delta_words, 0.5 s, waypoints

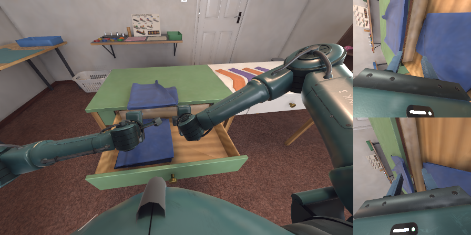R 18 366 404, -12 53 84, 8 85 -52, 50. L -158 369 372, -10 54 84, 6 84 -53, 50. Base. Head -9 43. Camera 552, 0 68 73, 100 0 0

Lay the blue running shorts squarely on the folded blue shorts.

R right 0 L away 1 B559550500
